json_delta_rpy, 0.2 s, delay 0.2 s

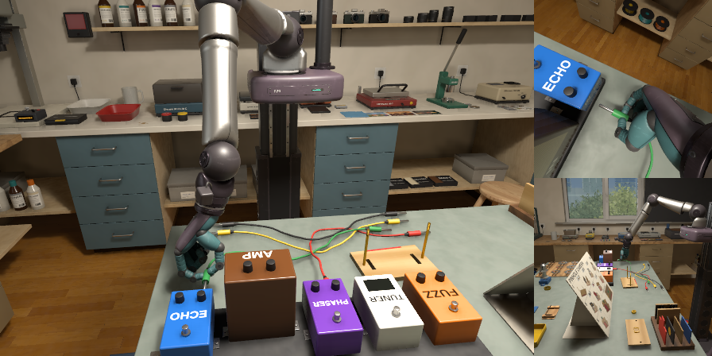R 583 -228 38, 28 34 -90, -2 -93 -36, 1, tips 18 35 106, 19 57 108, 6 45 63, -10 43 56, -22 42 51. Base. Camera 1133 -158 499, -91 8 -41, 10 100 -1

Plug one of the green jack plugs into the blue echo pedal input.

{"arm": {"position": {"x": 0.1, "y": 0.3, "z": -0.3}, "grip": 0.00}}
